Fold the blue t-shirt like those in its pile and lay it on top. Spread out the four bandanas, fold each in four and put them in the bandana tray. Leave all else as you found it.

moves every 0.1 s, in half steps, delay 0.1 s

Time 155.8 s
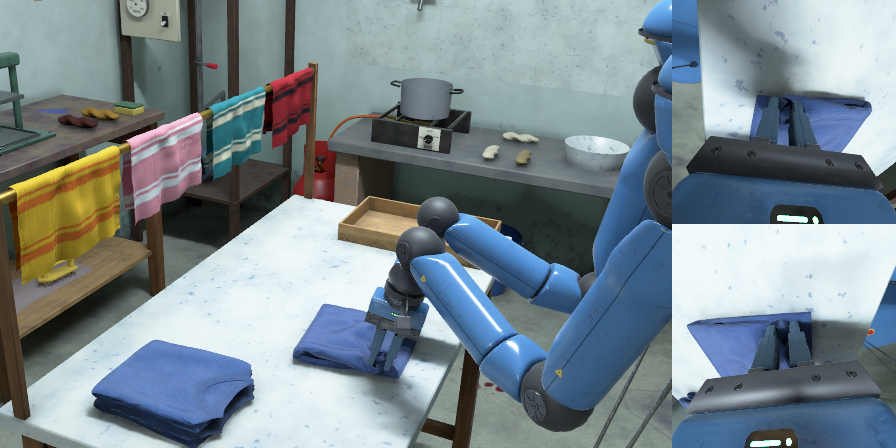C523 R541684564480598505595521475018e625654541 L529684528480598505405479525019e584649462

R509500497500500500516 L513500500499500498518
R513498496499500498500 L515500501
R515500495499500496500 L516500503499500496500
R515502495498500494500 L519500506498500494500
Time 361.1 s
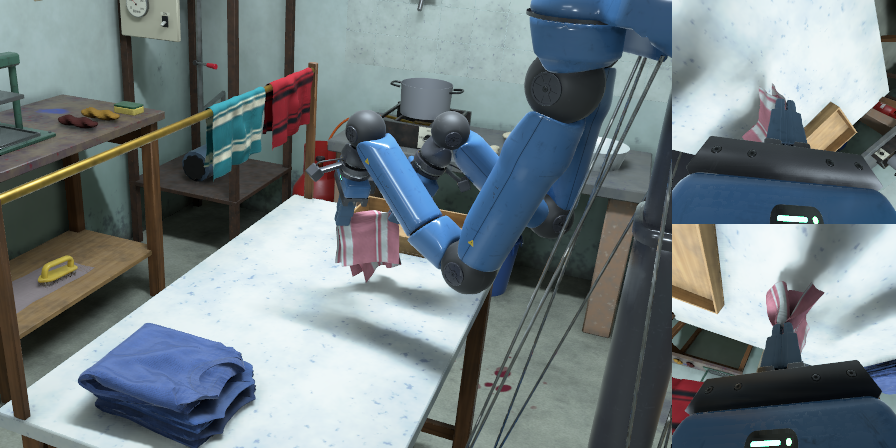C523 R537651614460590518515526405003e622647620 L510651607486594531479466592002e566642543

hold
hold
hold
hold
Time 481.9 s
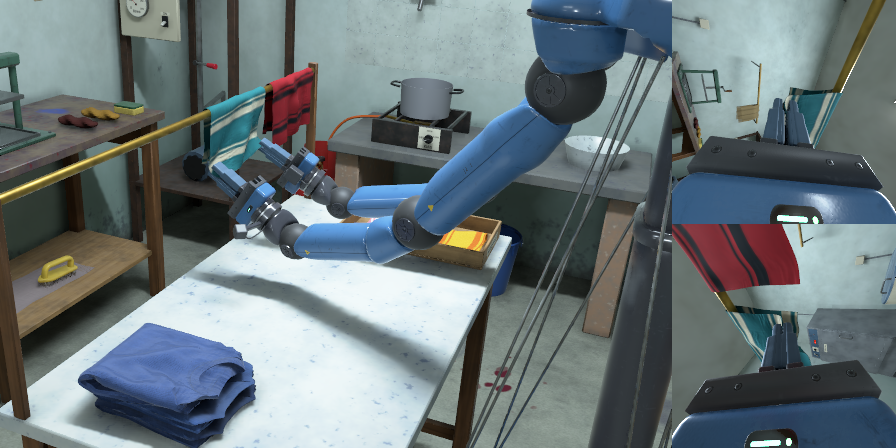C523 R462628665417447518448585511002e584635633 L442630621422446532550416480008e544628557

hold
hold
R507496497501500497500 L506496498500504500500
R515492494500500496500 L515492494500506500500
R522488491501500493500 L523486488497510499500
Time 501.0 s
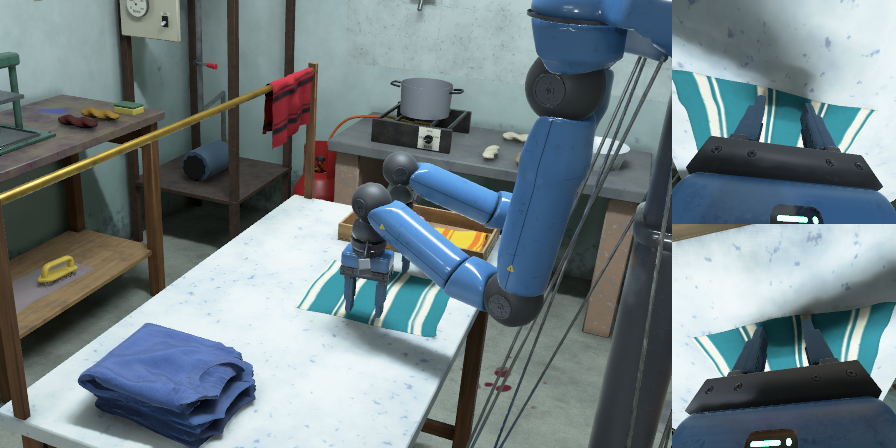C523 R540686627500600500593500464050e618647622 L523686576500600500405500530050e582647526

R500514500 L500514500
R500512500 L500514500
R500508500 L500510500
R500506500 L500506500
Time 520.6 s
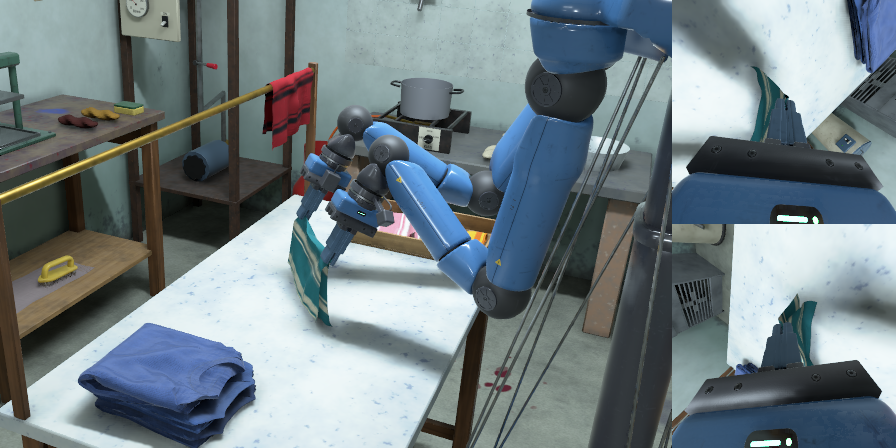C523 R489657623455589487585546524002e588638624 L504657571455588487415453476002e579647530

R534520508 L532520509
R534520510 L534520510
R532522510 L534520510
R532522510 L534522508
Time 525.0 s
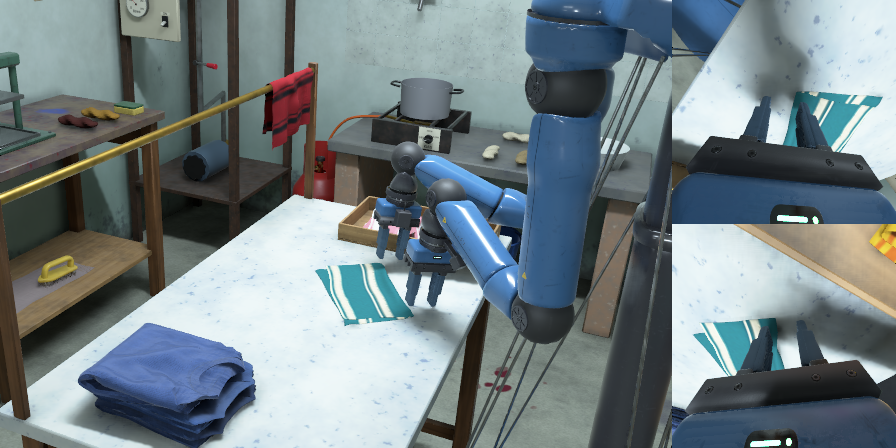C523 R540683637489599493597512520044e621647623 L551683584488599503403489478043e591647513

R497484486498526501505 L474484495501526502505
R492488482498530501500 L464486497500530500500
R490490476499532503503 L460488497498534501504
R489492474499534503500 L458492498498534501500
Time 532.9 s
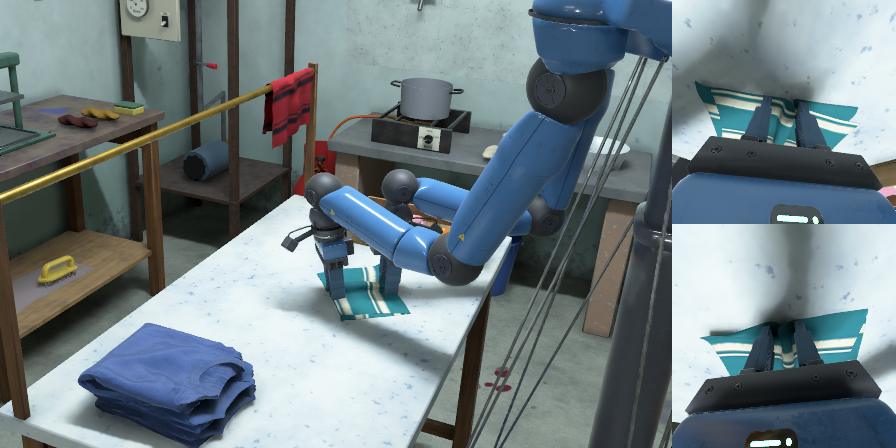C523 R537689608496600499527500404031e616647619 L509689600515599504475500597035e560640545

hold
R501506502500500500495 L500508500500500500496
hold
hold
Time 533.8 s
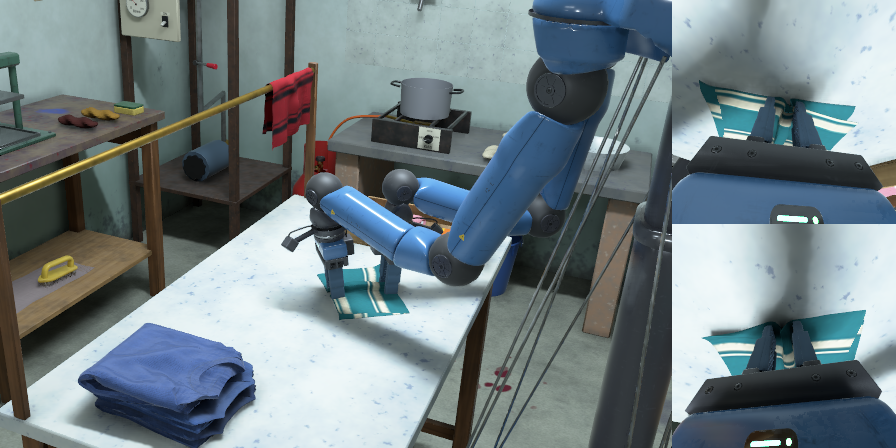C523 R537689608496600499527500404022e617647619 L509689600515599504476500597027e560640545

L500508500500500500495
hold
hold
hold
R500506500500498500496 L502508499501500497495
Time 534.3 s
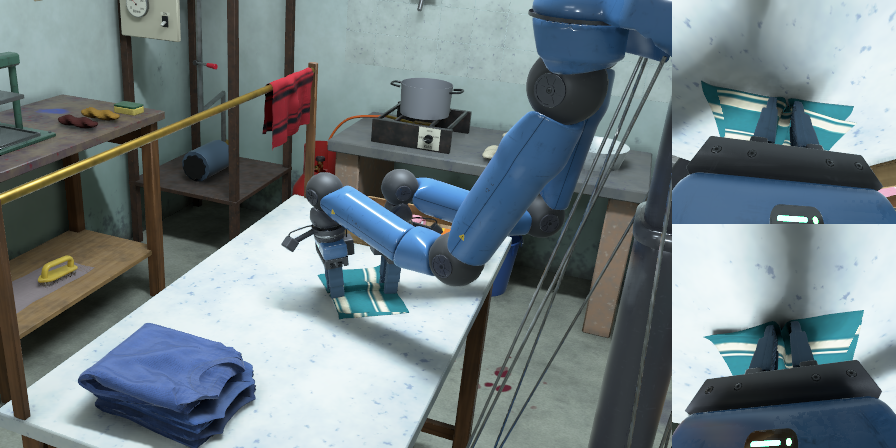C523 R537689608497600499527500404022e616647619 L509689600514599504476500597022e560640546

hold
R500506500500500500496
hold
hold
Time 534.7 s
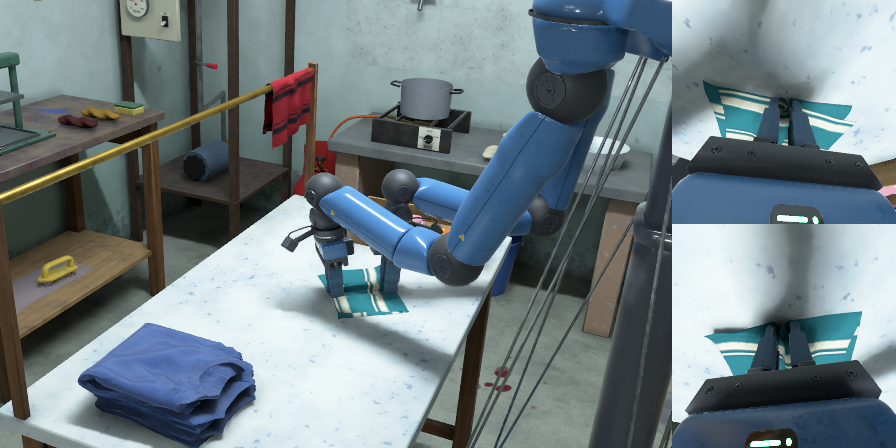C523 R537689608496600499527500404018e616647619 L509689600515599504476500597017e560640545

hold
R501506502500500500495 L500508500500500500495
hold
R500506500499500498495
L502508499499500498500
hold
L500508500
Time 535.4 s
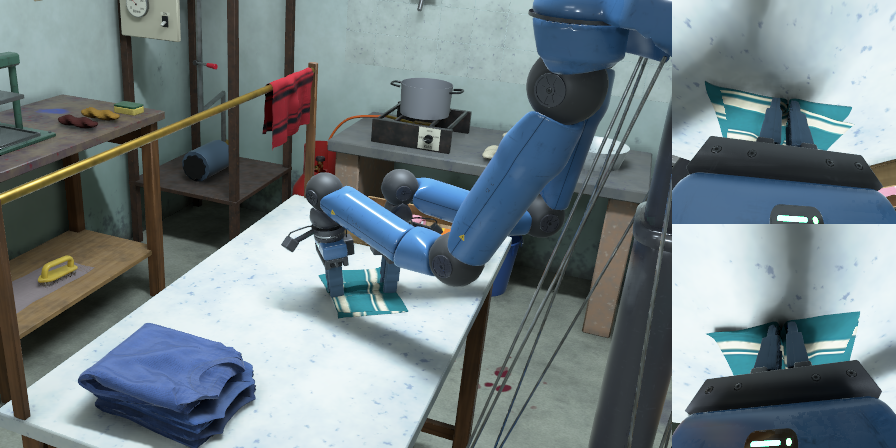C523 R537689608497600499527500404013e616647619 L509689600515599504476500597013e560640545

R501506502500500500496 L500508500500500500496
hold
hold
hold
R500506500500500500497 L500508500500500500497
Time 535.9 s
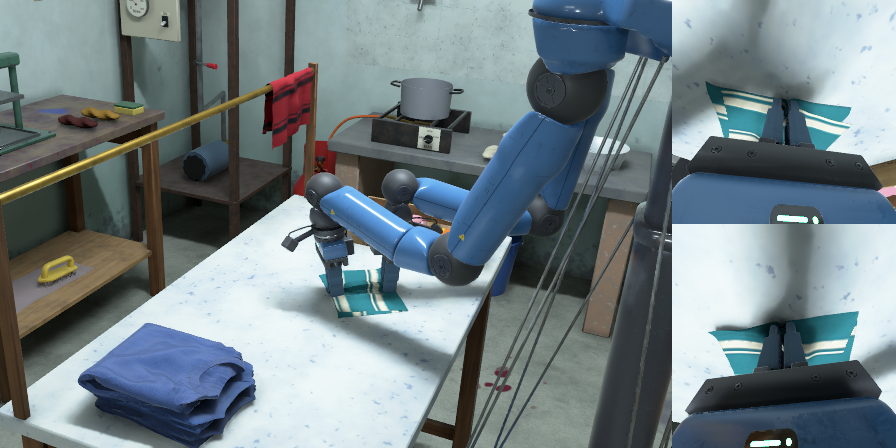C523 R537689608496600499527500404009e616647619 L509689600515599504476500597010e560640546

hold
R501506502499500498504
hold
R500506500500500500495
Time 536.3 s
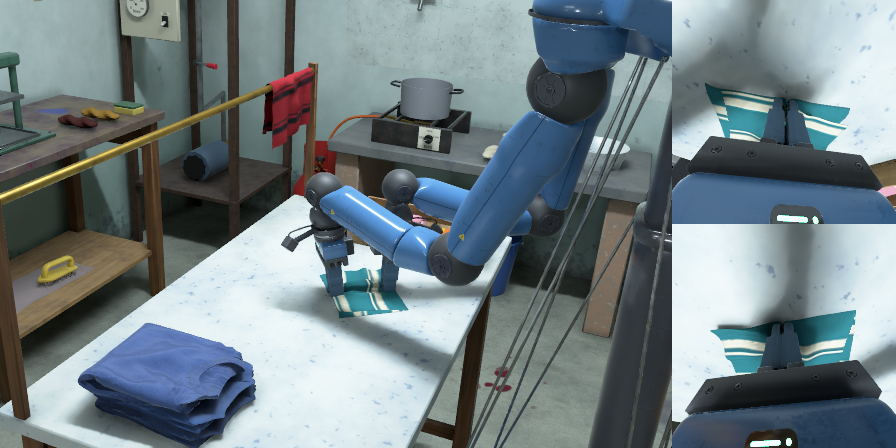C523 R537689608496600499527500404003e616647619 L509689600515599504476500597008e560640546

hold
hold
hold
hold
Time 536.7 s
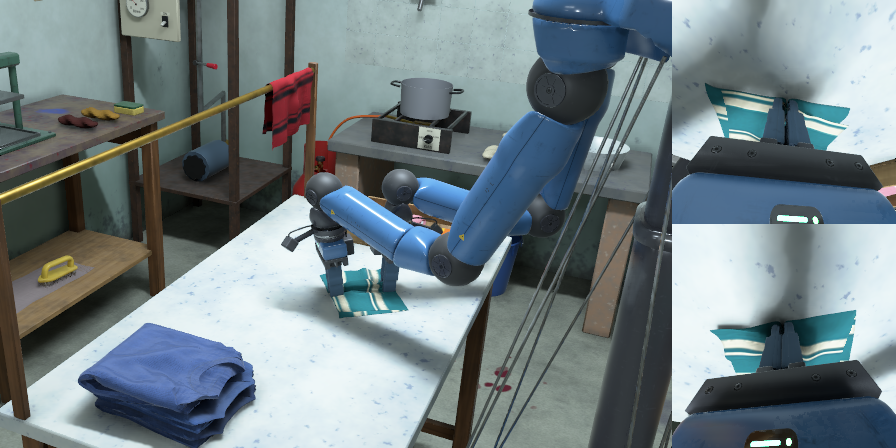C523 R537689608496600499527500404004e617647619 L509689600515599504476500597008e560640546

hold
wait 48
R503498501 L502500499
R503490503 L502492499498498501500
R505478502 L503480503499496503495
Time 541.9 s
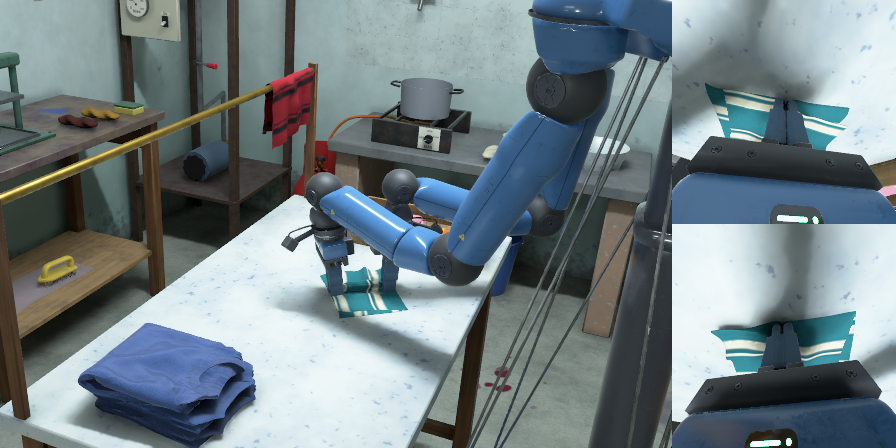C523 R537689608496600499527500404003e617647619 L509689600515599504476500597004e560640545

R507468501 L506468504500496504500
R510460502500502500500 L510460502500498506500
R510458504501502502500 L510458504500500511500
R511458506501500508500 L511458506502500516500
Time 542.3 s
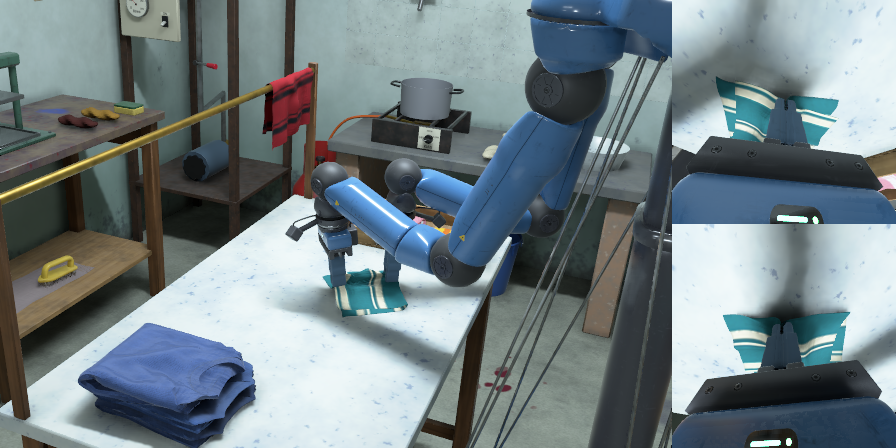C523 R539681609496600499526500404003e617647619 L511681601510599504474499596003e562640545

R514458507503500512500 L512458508506500519500
R516460508504502516500 L514460507506500519500
R516460508502502516500 L518460508507498517500
R518460508504500516500 L520462507508498514500
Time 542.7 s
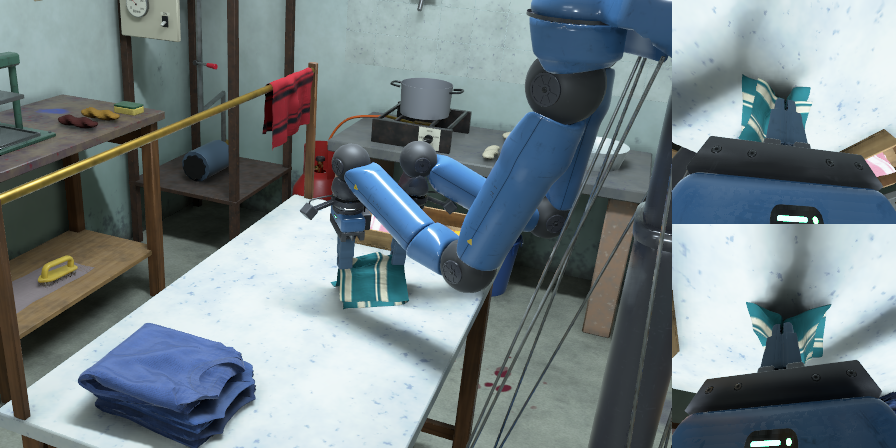C523 R541673610487599501526504403003e621647620 L513673602498600507474493596003e566642544

R521464509505500513500 L520464507510500513500
R521468509505498511500 L520468507510498509500
R519472509505498511500 L520472507511498506500
R516478508503500507500 L515480505510500502500
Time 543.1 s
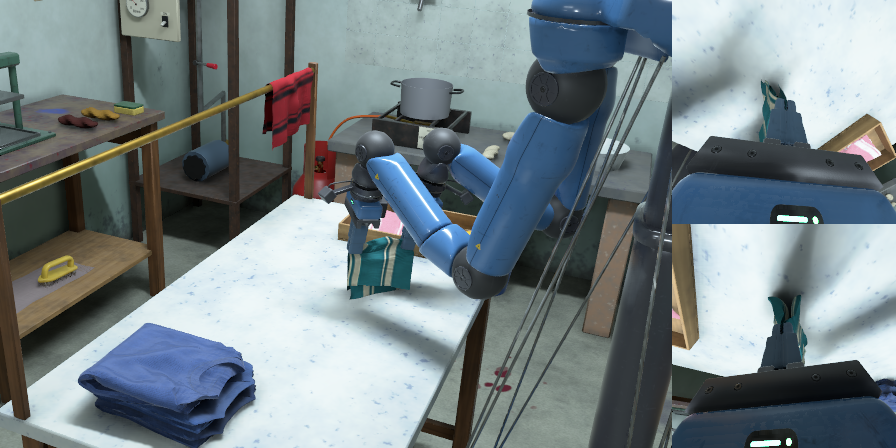C523 R546665612476597504526510404003e628647621 L518665604488598514474483595003e571644541

R511484506502500506500 L510486504507500501500
R505494502 L505492502
hold
R500500500
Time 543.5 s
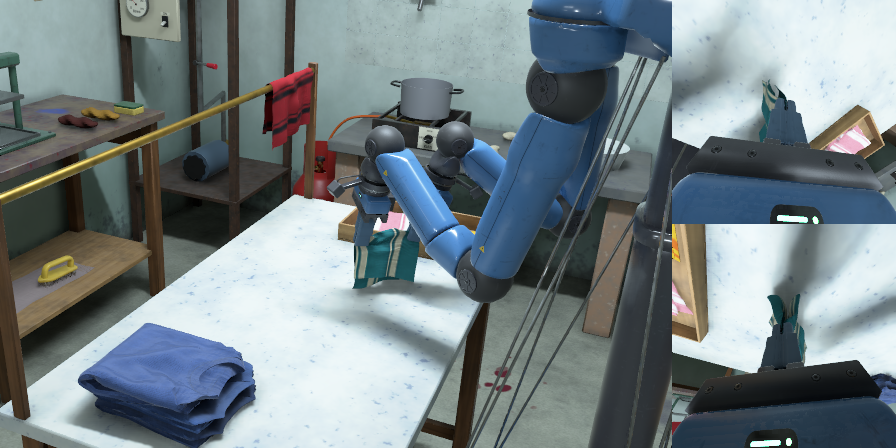C523 R548661613472596505525513404003e632647621 L521661605487597519474478594003e572644540

hold
hold
hold
hold
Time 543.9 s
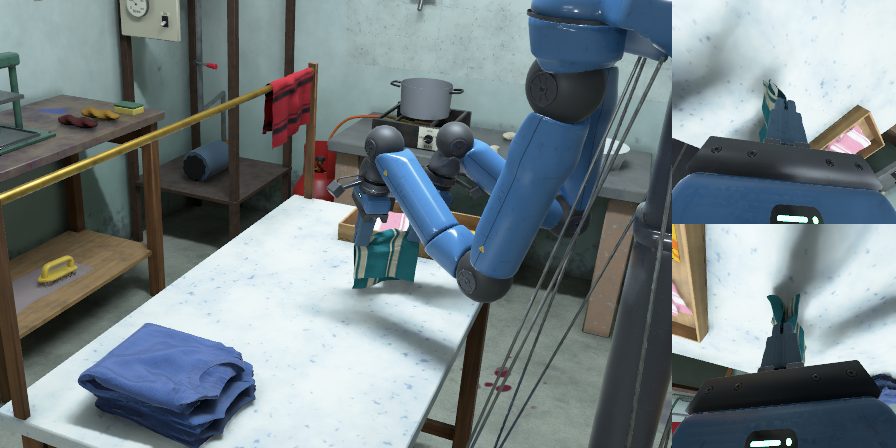C523 R548661613472596505525513404003e632647621 L521661605487597519474478594003e572644540

hold
hold
hold
hold
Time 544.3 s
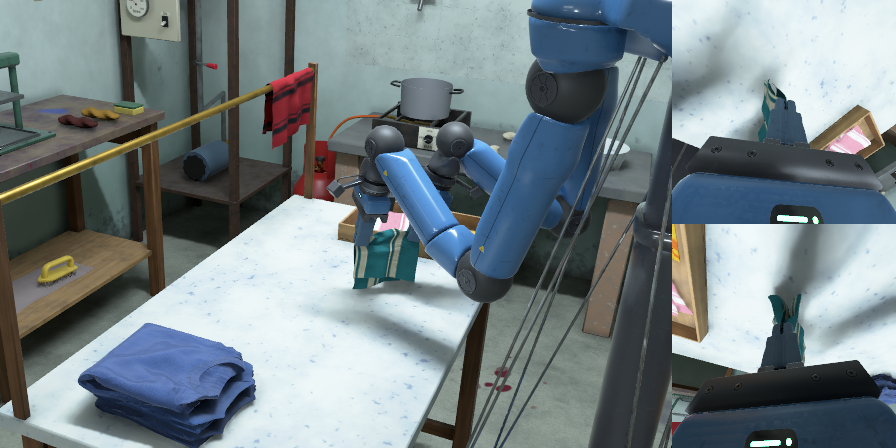C523 R548661613472596505525513404003e632647621 L521661605487597519474478594003e572644540

hold
hold
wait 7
B500500499
B500499491
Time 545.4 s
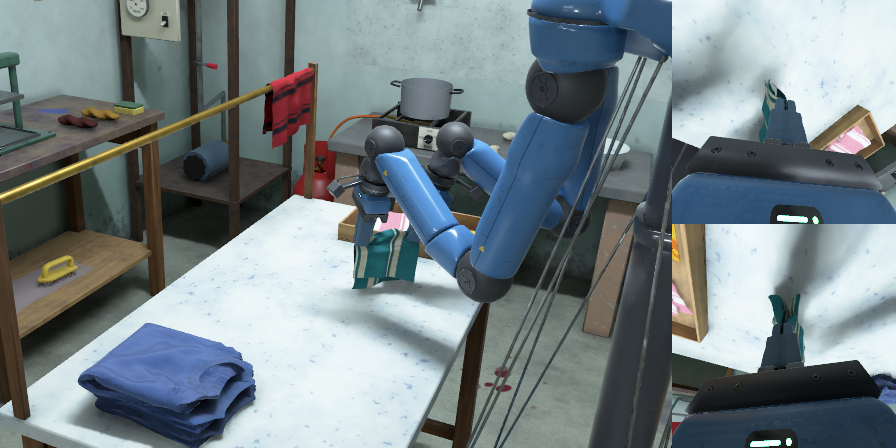C523 R548661613472596505525513404003e632647621 L521661605487597519474478594003e572644540

B500498476
B501497460
B501495447
B501494439
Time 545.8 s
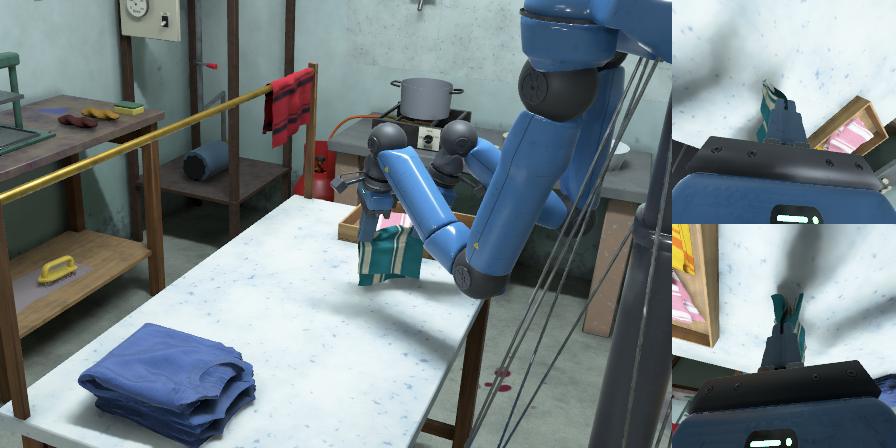C523 R552661619473596508518513403003e636647622 L524661613488597520481478596003e571644545

B500494436
L502500499501500502500 B500495438
B500495445
B501496455
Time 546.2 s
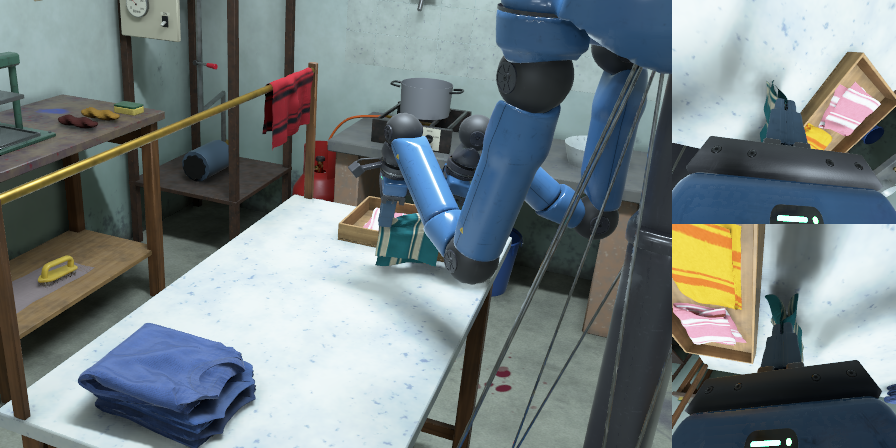C523 R565662635474596512499513401003e648647621 L536662634492597522499478598003e569644558

B501497469
L499500501 B500499486
hold
hold
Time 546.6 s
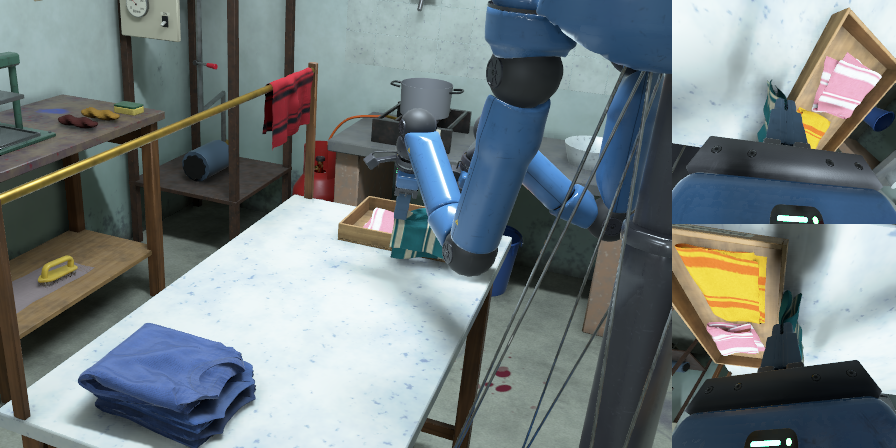C523 R573661642476596515490513401003e654647620 L544662644494597523509478597003e569644565

hold
hold
hold
hold
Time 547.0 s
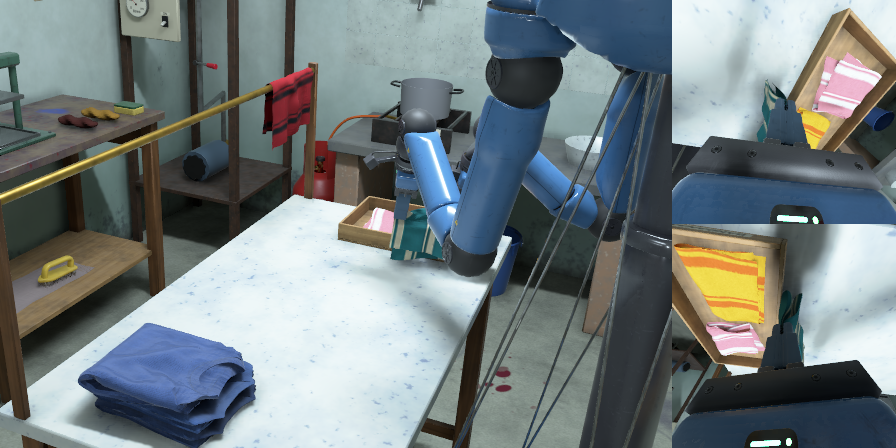C523 R573661642476596515490513401003e654647620 L544661644494597523509478597003e569644564

hold
hold
hold
hold
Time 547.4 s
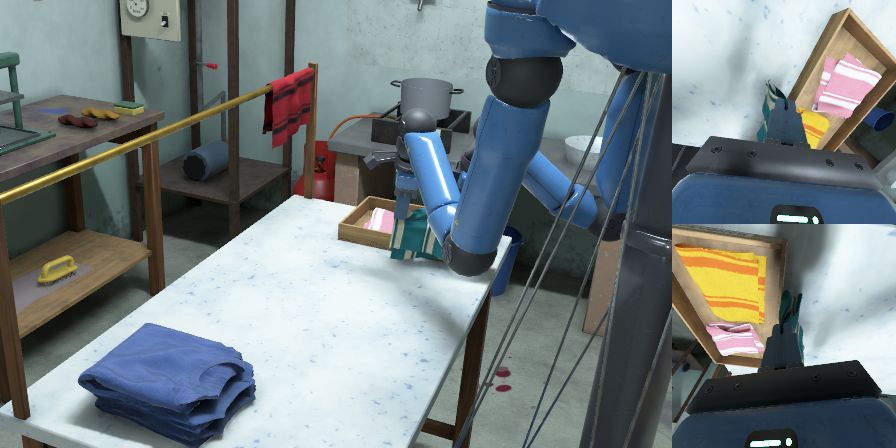C523 R573661642476596515490513401003e654647620 L544661644494597523509478597003e569644565

hold
hold
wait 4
R504498499500502500500 L504498502500504500500
R509498497499506501500 L507498502501506501500
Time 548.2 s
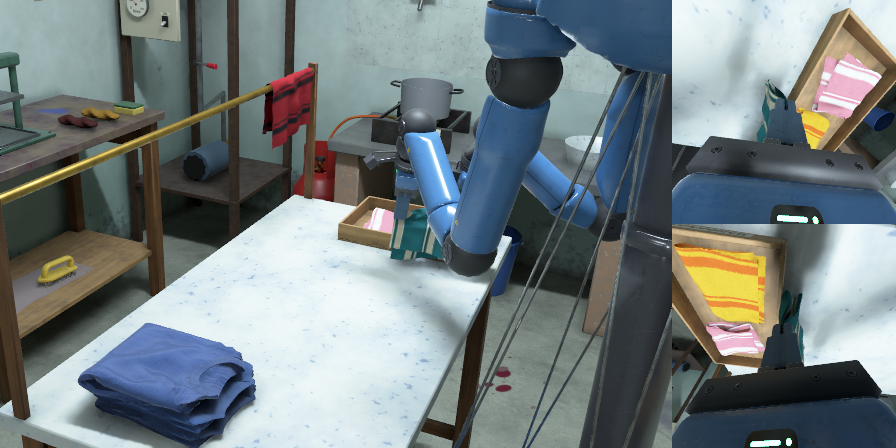C523 R573661642476596515490513401003e654647620 L544661644494597523509478597003e569644564

R513498496497510503500 L511496503500510503500
R517496495497512503500 L517496506500512503500
R520496495497514503500 L519496512500514503500
R521496496497516503500 L522498515500516503500
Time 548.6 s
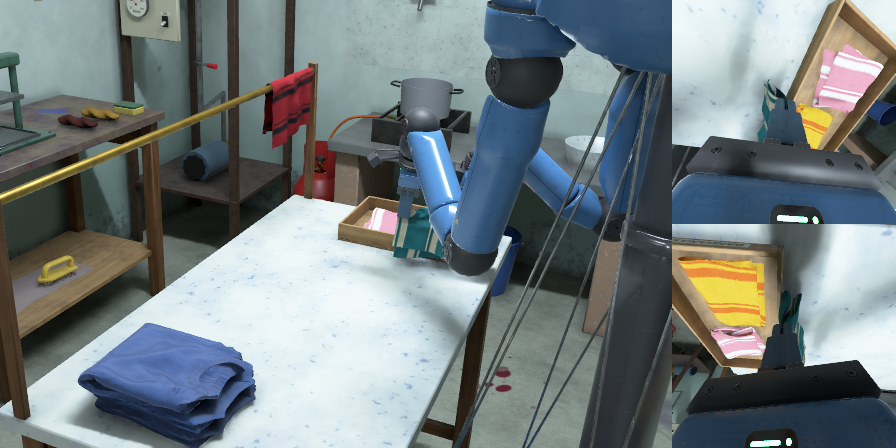C523 R575661641475596515483511402003e656647620 L547661645494597523516478596003e570644565

R521496496497516503500 L522498515500516500500
R523500498497514500500 L522498518500516500500
R523500504497512500500 L525500521500514503500
R522500509496512501500 L526502522498512504500
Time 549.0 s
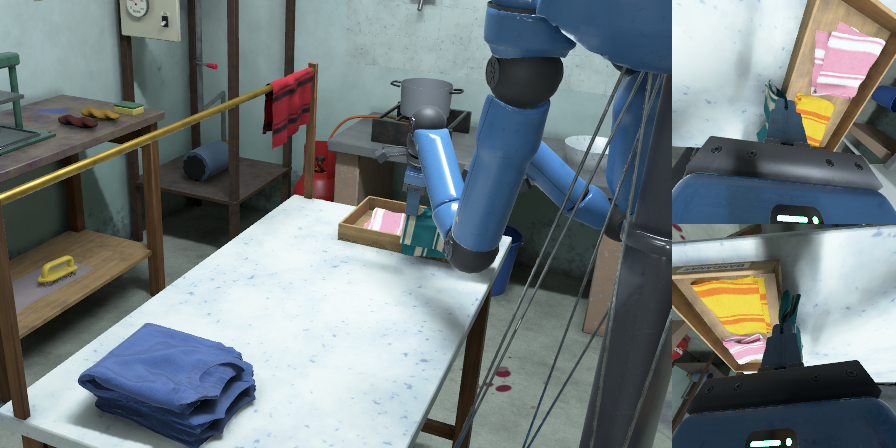C523 R580661640475596516472509404003e661647619 L552660648496597524528478594003e571644567

R524502514494512500500 L527502526497512503500
R523504519496510498500 L524502529496510501500
R522504523497506497500 L522504529493508501500
R519506526497504497500 L519506532493504501500
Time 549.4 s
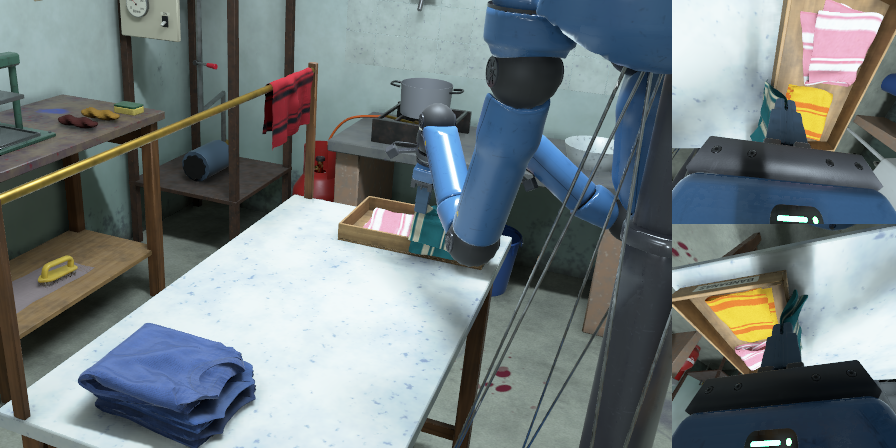C523 R585661643477596514464505407003e664646617 L558661654496598521536481591003e572642572

R516508529497504497500 L517508533493502501500
R515508530 L516508532492502500500
R515510530497502497500 L516510532490500501500
R515512530496500496500 L513512532489500500500
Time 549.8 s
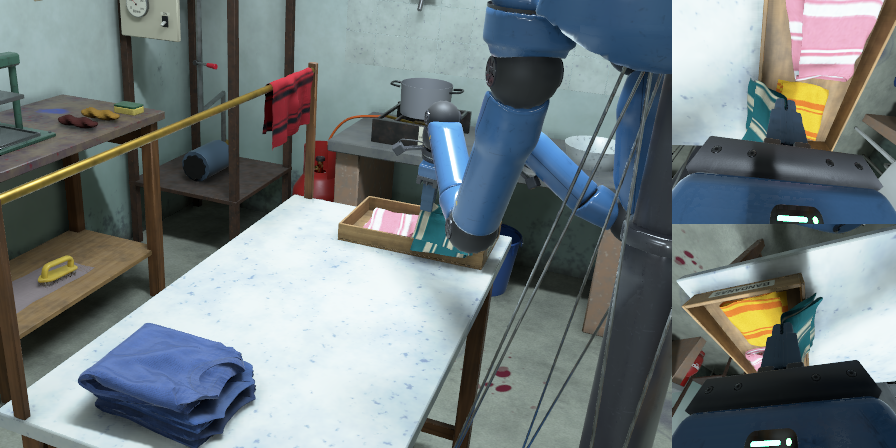C523 R589663650479597513462504408003e664646615 L562663661496599515538488591003e572639580

R513512532496500496500 L513512532484500498500
R513514532494500497500 L513514532483500497500
R513518532493498498500 L512516530484500498500
R513520529493498498500 L510518529489500500500
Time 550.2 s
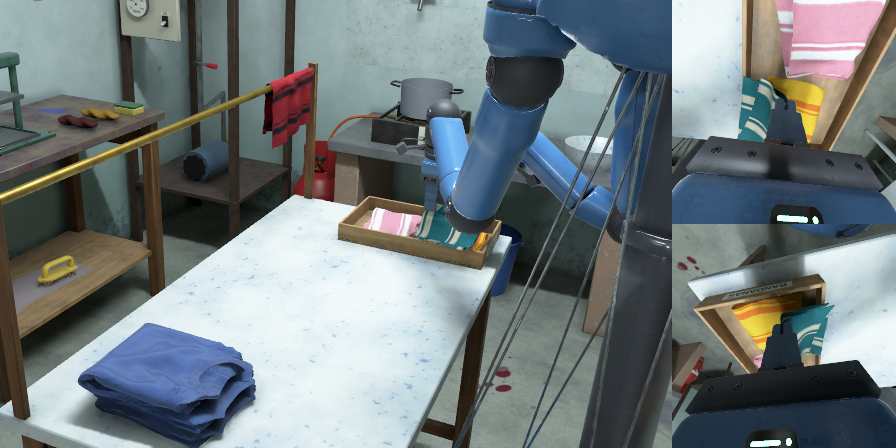C523 R592666657481598509462501408003e662646613 L565666668498600503538498592003e573633591

R512520527494500497500 L512520527492500500500
R510522526496500496500 L510522526493500501500
R511524523495500494500 L509524524494500503500
R511526523493500496500 L509526524496500501500
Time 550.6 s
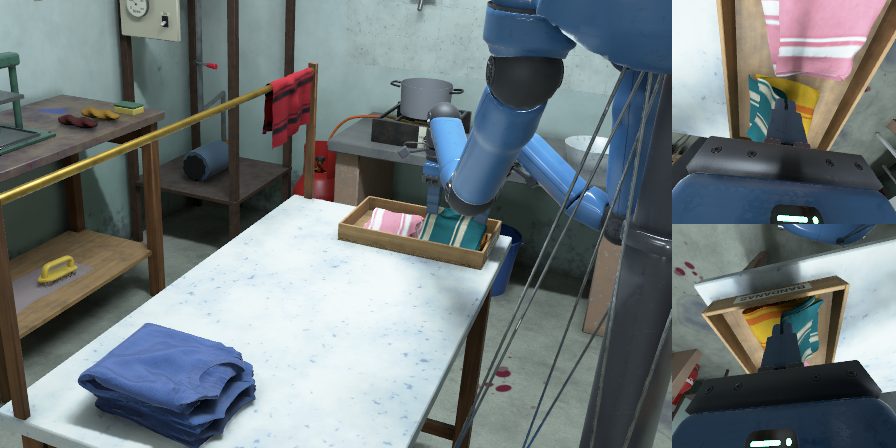C523 R594671663483599504463497407003e659647613 L567671674498600495538506592003e573627599

R509528522493500496500 L508528523496500501500
R508526520493500496500 L508526520497500503500
R508524517493500496500 L508524517497500503500
R508522514493500496500 L507522516497500503500
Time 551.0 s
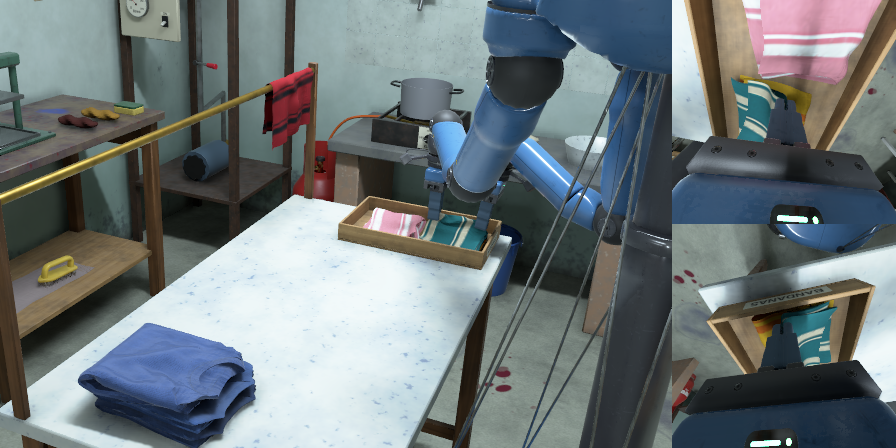C523 R596677668487599498463493407003e656647615 L569677679496600491538510592003e574622605

R505516511494500497500 L505516511
R504512507496500498500 L504510507499500501500
L501504504
hold
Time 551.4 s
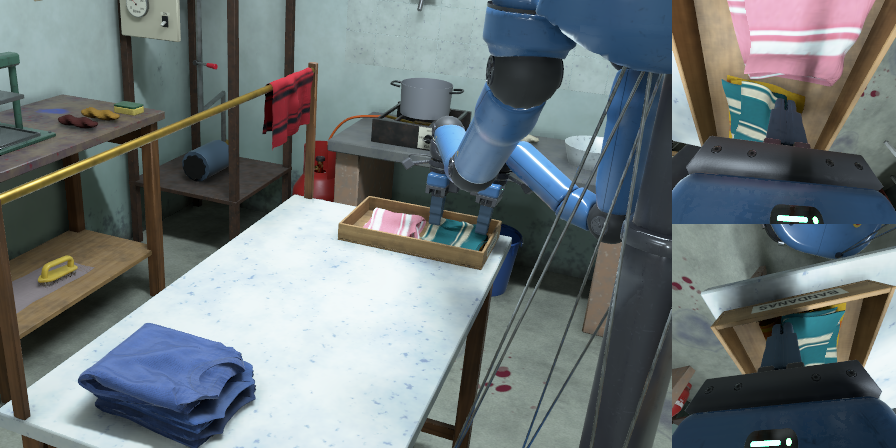C523 R597681671489599494463490408003e654647617 L570681682495599489537512592003e575618609

L499500499
hold
R500500500499500499513 L500500500499500499513
hold
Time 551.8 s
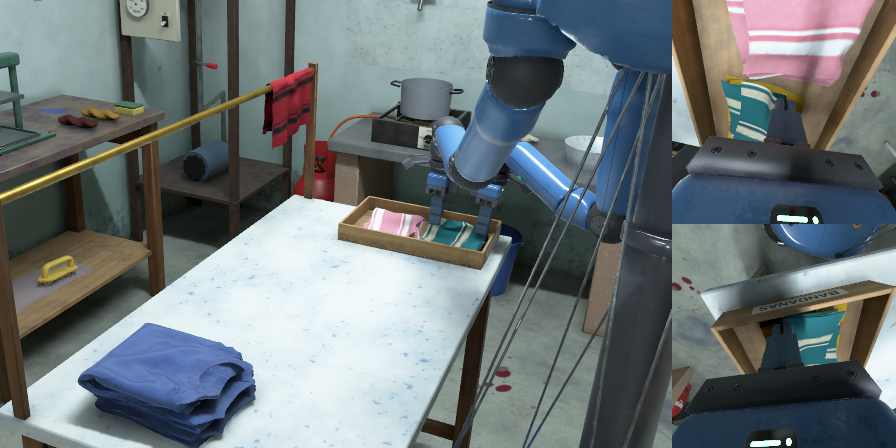C523 R598681671489599494463490408003e653647617 L570681682495599489537512592003e575618609

R501500501499500496519 L499500501500500497519
R501498504500500494500 L500498503502500496500
R501498507503500497500 L503498506507500496500
R504500510506500497500 L505500511510500496500
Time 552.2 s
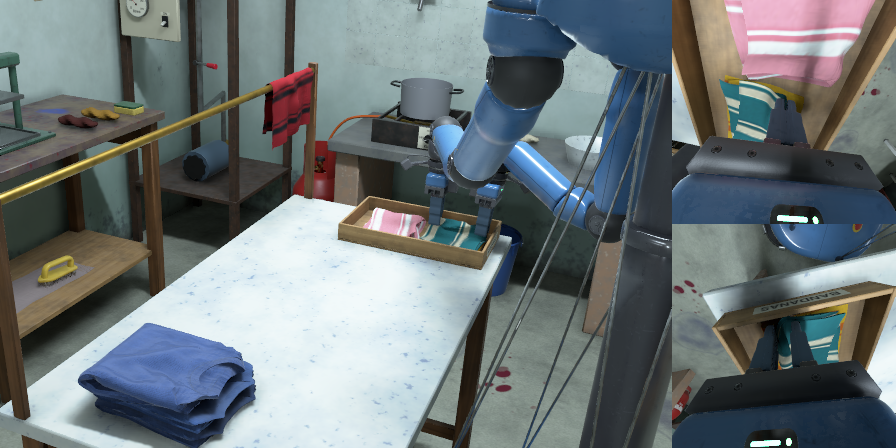C523 R598681672492599493463491408022e653647618 L570681683497599489538511592003e575618609

R508502514509500497500 L508502514511500495500
R508502520510500496500 L509500519514500495500
R509500522511500495500 L509502522516500493500
R508500520510500496500 L509502522516500493500
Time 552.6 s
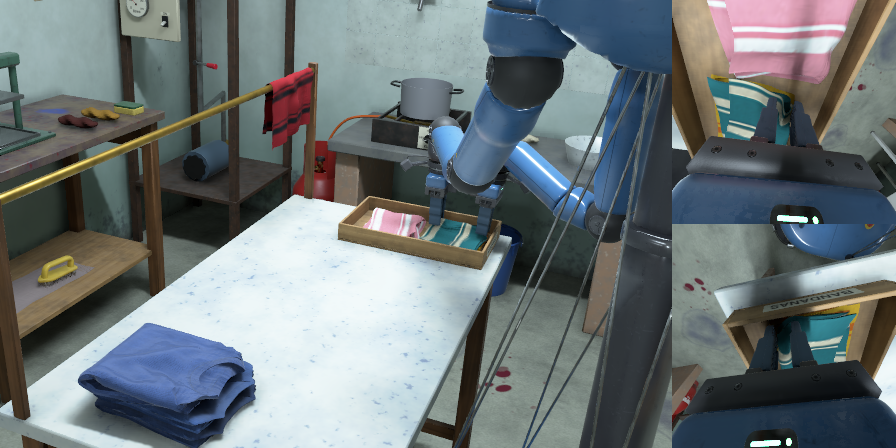C523 R599682675494600499462497407022e653647618 L572681686501600498538501593022e574620607

R508498520509500497500 L506498519514500495500
R505488514507502499500 L507488513510500496500
R503478506504502499500 L503478506506500497500
R501476499504500499500 L500476500500500500500
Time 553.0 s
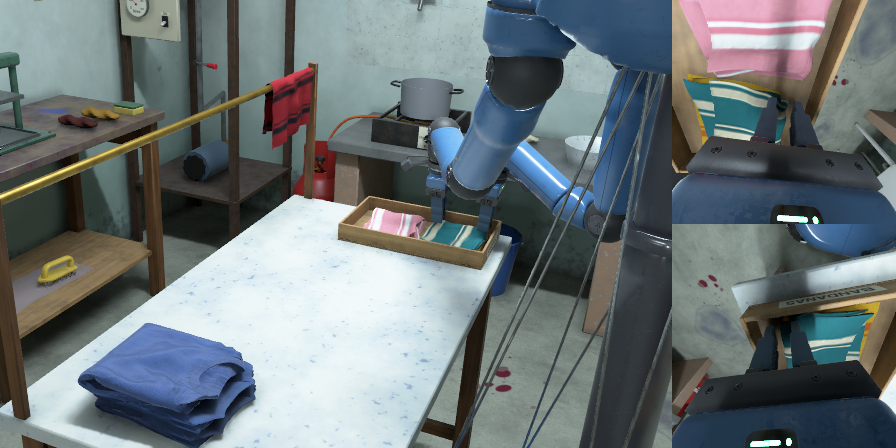C523 R601681679496600506462504408022e653647618 L573681690505600508537490592022e574622605

R502478496508500500500 L497478497497500503500
R500476489510500502500 L495476494498500504500
R498472483508500503500 L491472487497500503500
R492472477507498504500 L485472478497498503500
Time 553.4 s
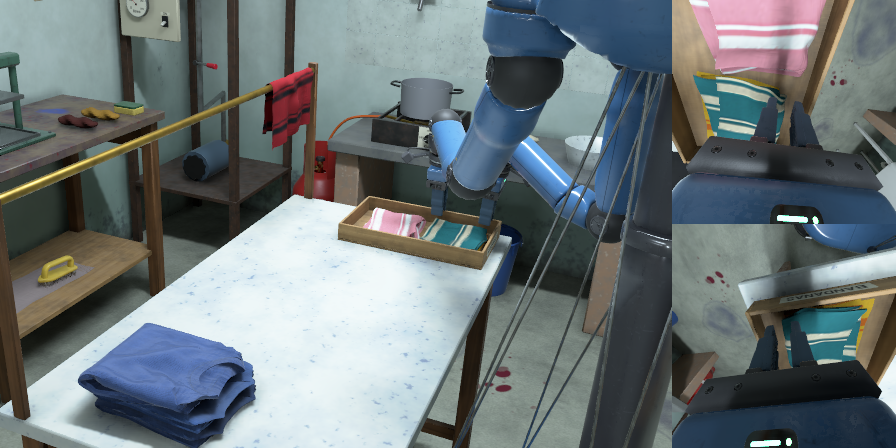C523 R601675678496599511462509408022e654647617 L573675690504600508538491592022e574622605

R487478474505496506500 L480476470499496501500
R481482474503494506500 L479482465500494500500
R481488474501492504500 L479488465500492500500
R485494478500494503500 L483494473500492500500
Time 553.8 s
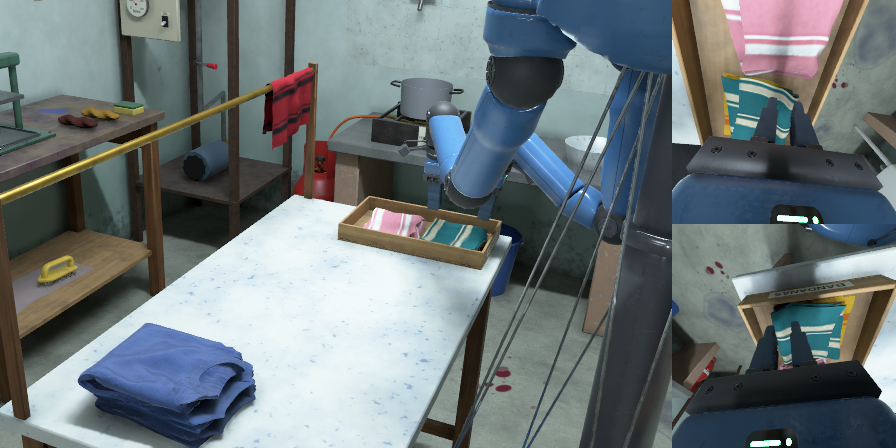C523 R598670673492598515464511407022e656647615 L569670683502600507535492593022e573626601

R488498484501496501500 L489498480
L495500489500498500500
R499500499500498500500
hold
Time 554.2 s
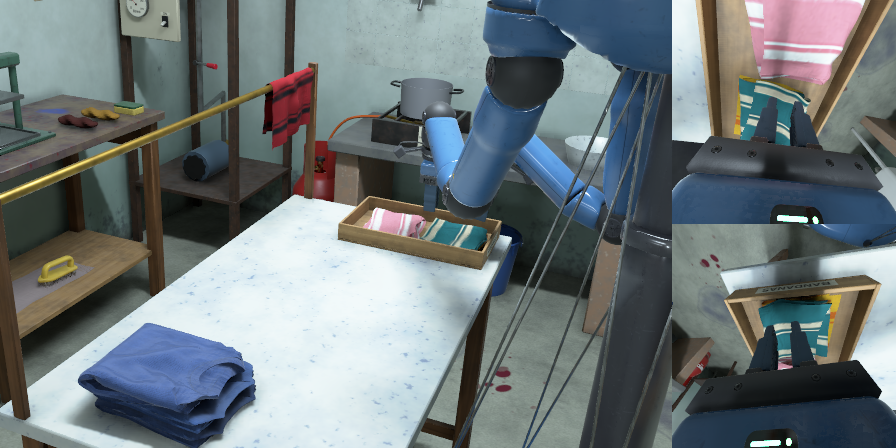C523 R595669669490598516467512406022e658647615 L566669679502600508531492595022e572629597

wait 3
R500498500
L501498501
hold
hold
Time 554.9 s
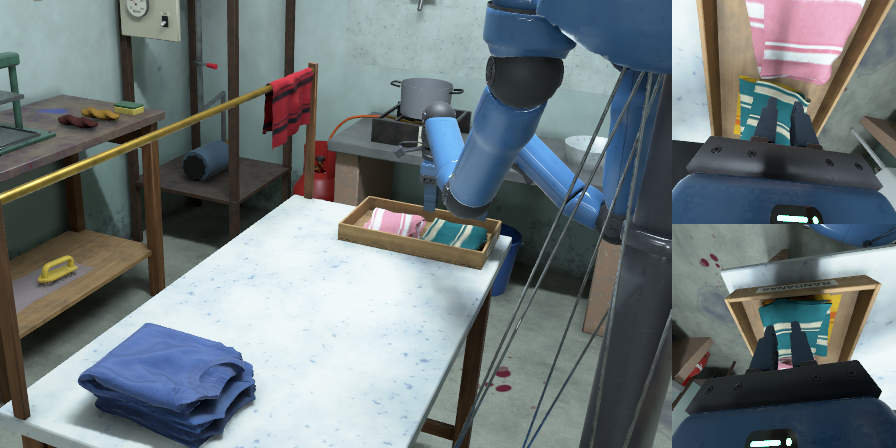C523 R595669669490598516468512406022e657647615 L566669679502600508531492595022e572629597

hold
L496500498500494500500
L490500498501488499503
L486500500501482499500
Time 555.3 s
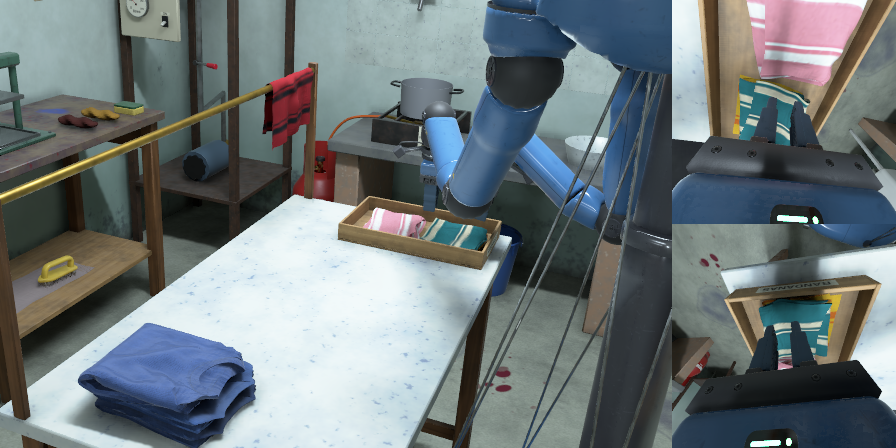C523 R595669669490598516468512406022e657647615 L565669679502600508527491596022e571629597

L482500498501476499505
L477500499501470499500
L476500498501468499507
L475500496501468499500
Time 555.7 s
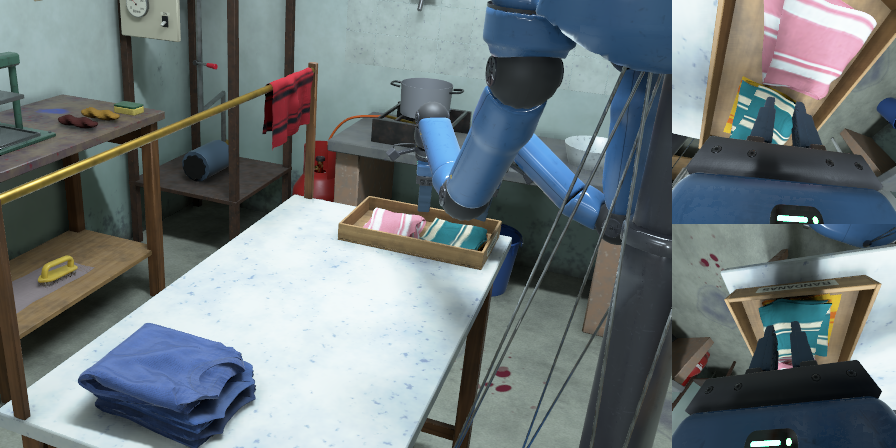C523 R595669669490598516468512406022e657647615 L561669679502600509508490599029e570629596

L475502496501466499500
L476502498501466499500
L476502498501466499504
L476500498501468499500
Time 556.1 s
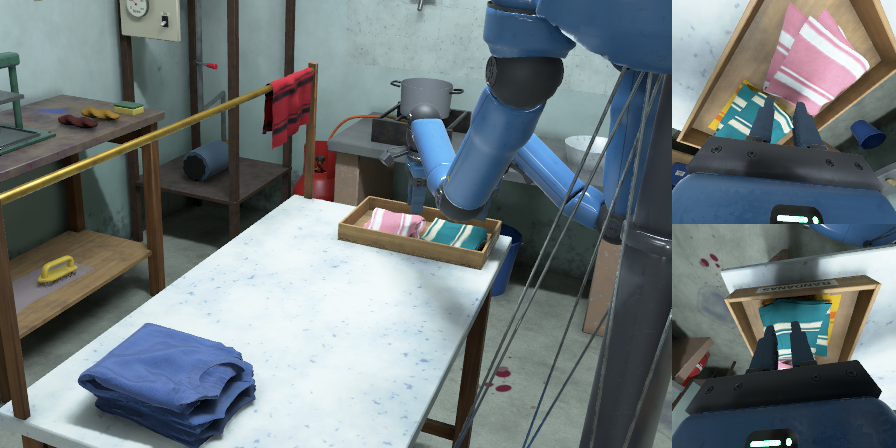C523 R595669669490598516468512406022e657647615 L555670678500599511479489597033e568630595

L477500496501468499500
L477502496499468499500
L477502496499468499503
L479502495500468500500
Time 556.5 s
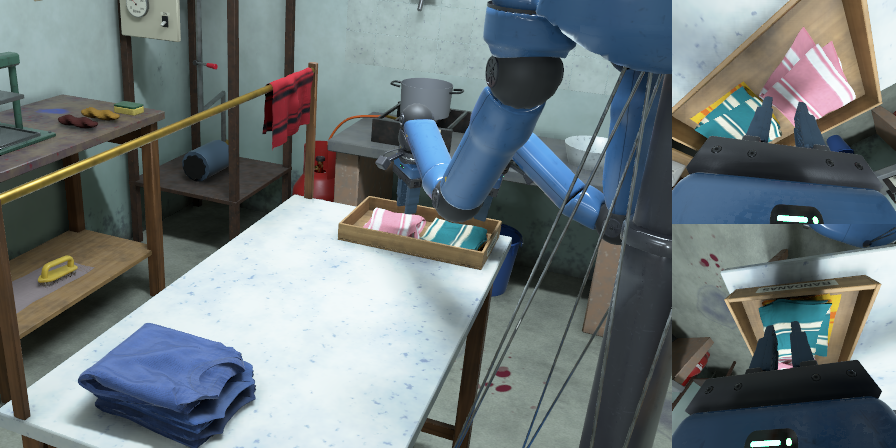C523 R595669669490598516468512406022e657647615 L550670677499599511458490590036e567630595

L479504495500468500500
L479504495499468499500
L479506495499468499504
L479508495499468499500
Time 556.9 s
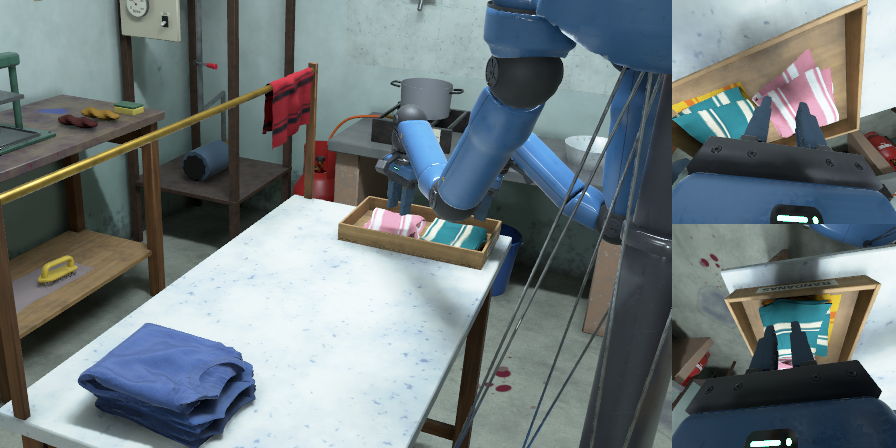C523 R595669669490598516468512406022e657647615 L546671676497599510437491577040e565630595

L479508495499466499500
L482508495499466499500
L482510495499466499500
L482512495497466500500
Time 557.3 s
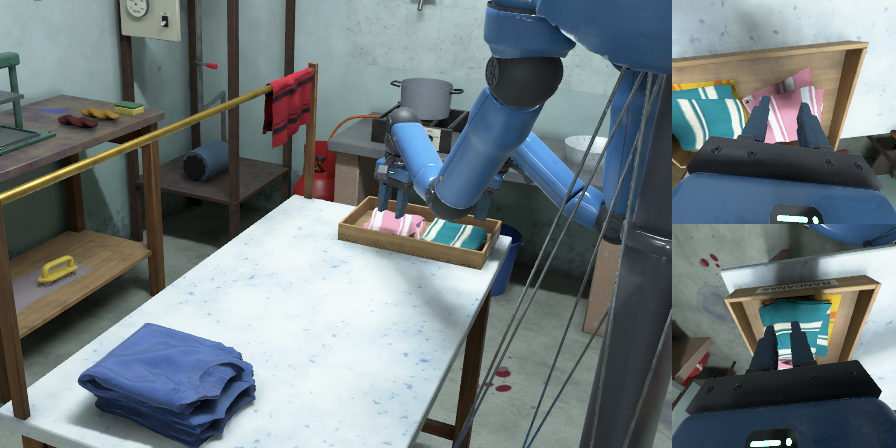C523 R595669669490598516468512406022e657647615 L541673675496600508419492558040e563629595

L483514494497466500500
L486516494496468498500
L487516495497470497500
L489520497496472496500
